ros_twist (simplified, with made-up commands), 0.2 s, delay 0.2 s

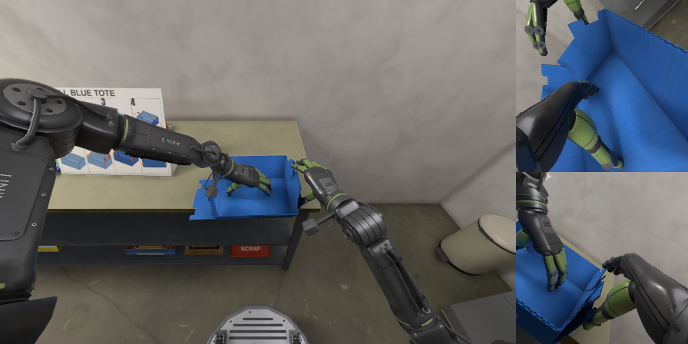R 464 -129 93, 57 25 -78, 76 20 62, 96, tips 15 -10 124, 21 106 124, 4 106 125, -12 107 121, -28 103 103. L 491 31 9, 14 -1 -99, -4 100 -1, 96, tips 16 22 117, 21 -115 118, 3 -118 119, -13 -117 116, -28 -114 95. Base. Head 0 46. Camera 100 -1 520, 70 0 -72, 0 -100 0

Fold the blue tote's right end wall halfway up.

right_twist: {linear: {x: 0.005, y: 0.082, z: 0.007}, angular: {x: -0.09, y: 0.14, z: 0.14}}
right_gripper: {position: 0.096}
right_thumb: {thumb_x: 0.001, thumb_y: -0.006, thumb_z: -0.001}
right_index: {index_x: 0.000, index_y: 0.000, index_z: 0.000}
right_middle: {middle_x: 0.000, middle_y: 0.000, middle_z: 0.000}
right_ring: {ring_x: 0.000, ring_y: 0.000, ring_z: 0.000}
right_little: {little_x: 0.000, little_y: 0.000, little_z: 0.000}
left_twist: {linear: {x: 0.000, y: 0.000, z: 0.000}, angular: {x: 0.00, y: 0.00, z: 0.00}}
left_gripper: {position: 0.096}
left_thumb: {thumb_x: 0.000, thumb_y: 0.000, thumb_z: 0.000}
left_index: {index_x: 0.000, index_y: 0.000, index_z: 0.000}
left_middle: {middle_x: 0.000, middle_y: 0.000, middle_z: 0.000}
left_ring: {ring_x: 0.000, ring_y: 0.000, ring_z: 0.000}
left_little: {little_x: 0.000, little_y: 0.000, little_z: 0.000}
cmd_vel: {linear: {x: 0.000, y: 0.000}, angular: {z: 0.00}}
head: {pan: 0.00, tilt: 0.00}
